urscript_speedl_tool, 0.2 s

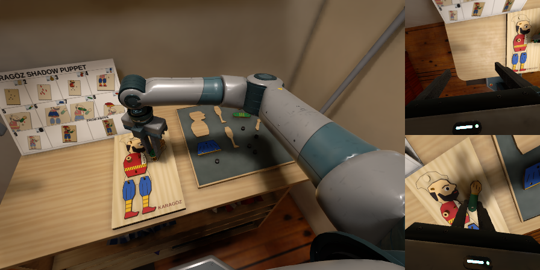R -175 549 401, 0 100 0, 94 0 -34, 26. L -522 306 265, 0 100 0, 96 0 28, 128. Base. Head -16 49. Camera 602, 0 75 66, 100 0 0

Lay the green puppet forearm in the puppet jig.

speedl(in_tool([-0.003, 0.000, 0.015, -0.02, 0.00, -0.04]), a=5) # right
rq_move(255) # right
speedl(in_tool([0.000, 0.000, 0.000, 0.00, 0.00, 0.00]), a=5) # left
rq_move(0) # left
set_base([0.000, 0.000, 0.00])
set_head([0.00, 0.00])
